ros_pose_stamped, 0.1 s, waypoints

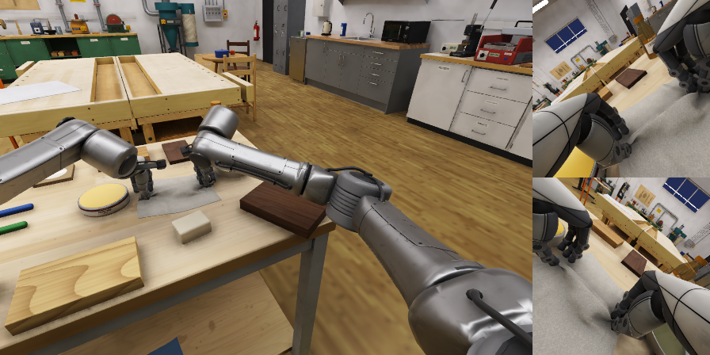R 821 -193 19, 2 0 -100, 100 9 2, 0, tips 17 39 135, 25 53 135, 7 52 136, -11 51 131. L 841 -34 18, 16 -3 -99, -97 17 -16, 14, tips 16 -37 133, 25 -67 135, 7 -66 135, -11 -66 131. Camera 136 -43 448, 75 -39 -53, -46 -89 0
right_pose: {position: {x: 0.8212, y: -0.1929, z: 0.0192}, orientation: {x: 0.673, y: 0.740, z: 0.009, w: 0.007}}
right_gripper: {position: 0.0000}
right_thumb: {thumb_x: 0.0166, thumb_y: 0.0392, thumb_z: 0.1352}
right_index: {index_x: 0.0245, index_y: 0.0528, index_z: 0.1352}
right_middle: {middle_x: 0.0074, middle_y: 0.0522, middle_z: 0.1360}
right_ring: {ring_x: -0.0111, ring_y: 0.0512, ring_z: 0.1314}
left_pose: {position: {x: 0.8409, y: -0.0338, z: 0.0176}, orientation: {x: -0.641, y: 0.763, z: -0.063, w: 0.050}}
left_gripper: {position: 0.0138}
left_thumb: {thumb_x: 0.0163, thumb_y: -0.0365, thumb_z: 0.1331}
left_index: {index_x: 0.0250, index_y: -0.0667, index_z: 0.1350}
left_middle: {middle_x: 0.0067, middle_y: -0.0662, middle_z: 0.1350}
left_ring: {ring_x: -0.0111, ring_y: -0.0660, ring_z: 0.1309}

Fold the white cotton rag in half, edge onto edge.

right_pose: {position: {x: 0.8222, y: -0.1926, z: 0.0185}, orientation: {x: 0.673, y: 0.740, z: 0.009, w: 0.008}}
right_thumb: {thumb_x: 0.0185, thumb_y: 0.0577, thumb_z: 0.1294}
right_index: {index_x: 0.0224, index_y: 0.0440, index_z: 0.1323}
right_middle: {middle_x: 0.0065, middle_y: 0.0464, middle_z: 0.1332}
right_ring: {ring_x: -0.0111, ring_y: 0.0511, ring_z: 0.1314}
left_pose: {position: {x: 0.8414, y: -0.0331, z: 0.0147}, orientation: {x: -0.640, y: 0.765, z: -0.056, w: 0.045}}
left_gripper: {position: 0.0201}
left_thumb: {thumb_x: 0.0152, thumb_y: -0.0295, thumb_z: 0.1354}
left_index: {index_x: 0.0250, index_y: -0.0665, index_z: 0.1349}
left_middle: {middle_x: 0.0064, middle_y: -0.0668, middle_z: 0.1349}
left_ring: {ring_x: -0.0111, ring_y: -0.0661, ring_z: 0.1309}
